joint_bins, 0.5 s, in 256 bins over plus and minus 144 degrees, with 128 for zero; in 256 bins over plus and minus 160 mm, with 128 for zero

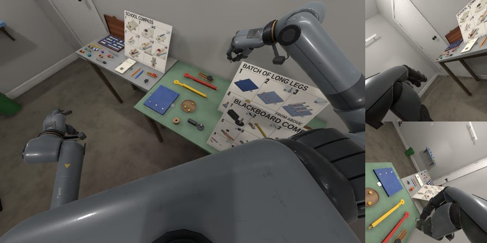R joints -16 70 28 130 84 -61 -32, 500 -376 343, 39 -14 -91, 61 78 14, 0, tips 24 40 123, 24 57 123, 6 34 83, -12 31 78. L joints -21 28 -2 126 -7 -47 35, 499 384 175, 39 15 -91, -89 -19 -42, 96, tips 17 13 122, 29 -106 123, 6 -107 125, -18 -107 121. Torso joints 721. Base. Head -18 63. Camera 110 -20 676, 44 -14 -89, -31 -95 0

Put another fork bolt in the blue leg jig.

128 123 112 134 106 138 148 0 128 128 128 128 128 128 128 128 128 128 128 128 128 128 128 128 128 128 128 255 128 128 128 128 128 128 128 128 128 128 128 128 128 128 128 128 128 128
